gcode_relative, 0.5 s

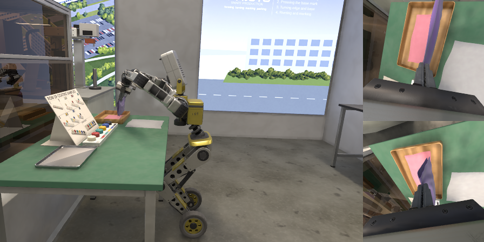R 490 -274 183, 33 30 -89, -93 -1 -35, 2. L 487 -68 183, 35 -29 -89, -93 -1 -36, 2. Base. Camera 101 1837 460, -4 -97 -22, -100 3 5

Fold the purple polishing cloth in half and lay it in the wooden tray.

T1 G91 G1 X97.1 Y0.1 Z-13.0 A0.0 B-9.2 C-0.2 S3.5
T2 G91 G1 X96.5 Y1.3 Z-12.3 A0.3 B-9.4 C0.0 S3.5
